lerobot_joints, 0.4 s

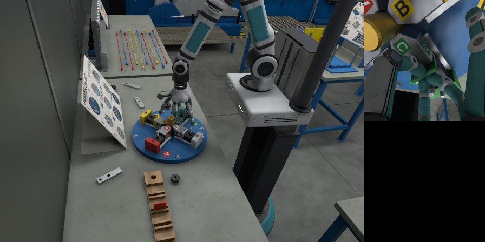R joints 7 19 138 9 26 115, 393 -24 79, -4 7 -100, -65 -76 -3, 5, tips 0 -10 132, 89 -29 145, 6 9 132, -6 9 133, -89 -29 145. Torso joints 748. Base. Camera 602 956 835, -17 -76 -62, -98 16 8
{"j1.pos": 7.2, "j2.pos": 18.6, "j3.pos": 138.3, "j4.pos": 9.2, "j5.pos": 25.9, "j6.pos": 114.6, "grip.pos": 3, "thumb_x.pos": 0.0, "thumb_y.pos": -10.2, "thumb_z.pos": 132.2, "index_x.pos": 89.2, "index_y.pos": -29.1, "index_z.pos": 145.4, "middle_x.pos": 5.8, "middle_y.pos": 8.9, "middle_z.pos": 132.4, "ring_x.pos": -6.1, "ring_y.pos": 8.8, "ring_z.pos": 132.6, "little_x.pos": -88.7, "little_y.pos": -28.7, "little_z.pos": 145.0, "t1.pos": 747.7, "forward.pos": 0.0, "left.pos": 0.0, "turn_left.pos": 0.0}

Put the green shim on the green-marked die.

{"j1.pos": 6.2, "j2.pos": 17.4, "j3.pos": 141.6, "j4.pos": 9.0, "j5.pos": 19.4, "j6.pos": 115.5, "grip.pos": 0, "thumb_x.pos": 0.0, "thumb_y.pos": 5.4, "thumb_z.pos": 117.5, "index_x.pos": 89.7, "index_y.pos": -29.1, "index_z.pos": 144.6, "middle_x.pos": 0.4, "middle_y.pos": -5.3, "middle_z.pos": 120.8, "ring_x.pos": 2.6, "ring_y.pos": -6.3, "ring_z.pos": 117.2, "little_x.pos": -88.7, "little_y.pos": -28.7, "little_z.pos": 144.9, "t1.pos": 747.6, "forward.pos": 0.1, "left.pos": -0.2, "turn_left.pos": 0.0}
